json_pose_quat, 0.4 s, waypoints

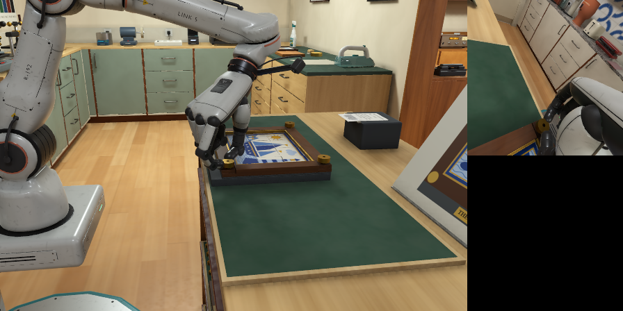R 504 -130 43, 1 -1 -100, -77 -63 -1, 5, tips 18 49 153, 26 86 155, 9 64 89, -14 61 79, -31 59 72. Base. Camera 427 -855 346, 12 93 -36, 99 -13 1
{"arm": {"position": [0.504, -0.130, 0.043], "rotation": [0.001, 0.904, -0.427, 0.008], "gripper": 0.005, "thumb": [0.018, 0.049, 0.153], "index": [0.026, 0.086, 0.155], "middle": [0.009, 0.064, 0.089], "ring": [-0.014, 0.061, 0.079], "little": [-0.031, 0.059, 0.072]}, "base": [0.000, 0.000, 0.000]}

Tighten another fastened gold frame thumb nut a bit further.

{"arm": {"position": [0.507, -0.133, 0.043], "rotation": [-0.003, 0.866, -0.501, 0.001], "gripper": 0.000, "thumb": [0.025, 0.061, 0.148], "index": [0.028, 0.074, 0.150], "middle": [0.009, 0.065, 0.089], "ring": [-0.015, 0.061, 0.079], "little": [-0.030, 0.059, 0.072]}}
